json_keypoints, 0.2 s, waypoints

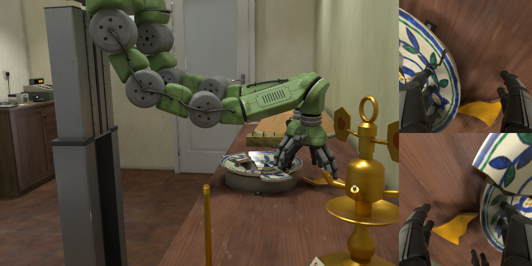R 605 -60 53, -1 11 -99, -86 51 6, 126, tips 19 -73 147, 18 73 146, -18 73 147, -18 -73 147. L 588 66 44, -7 -3 -100, 92 39 -8, 126, tips 19 73 147, 18 -72 147, -18 -73 147, -18 73 146. Base. Camera 456 -1171 392, -16 97 -19, 99 15 -3
{"right": {"points": [606.4, -73.6, 172.5, 668.2, -97.5, 48.6, 542.8, -23.1, 57.8], "thumb": [18.6, -73.3, 147.0], "index": [18.4, 73.0, 146.5], "middle": [-18.4, 73.1, 146.8], "ring": [-18.4, -73.1, 146.7]}, "left": {"points": [596.5, 70.4, 163.8, 654.9, 95.0, 38.4, 521.1, 37.5, 49.9], "thumb": [18.6, 73.2, 146.8], "index": [18.4, -72.4, 146.6], "middle": [-18.4, -72.9, 147.1], "ring": [-18.4, 73.3, 146.4]}, "base": [0.0, 0.0, 0.000]}

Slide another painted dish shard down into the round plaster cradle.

{"right": {"points": [605.8, -73.3, 169.8, 668.1, -98.0, 46.5, 543.3, -23.6, 54.4], "index": [18.4, 70.0, 148.1], "middle": [-18.4, 68.3, 148.6], "ring": [-18.4, -72.6, 146.7]}, "left": {"points": [595.6, 70.2, 160.9, 649.5, 92.8, 36.3, 526.1, 39.9, 46.1], "thumb": [18.6, 72.8, 146.0], "index": [18.4, -67.7, 149.2], "middle": [-18.4, -72.9, 146.2], "ring": [-18.4, 73.2, 146.5]}, "base": [0.0, 0.1, 0.000]}
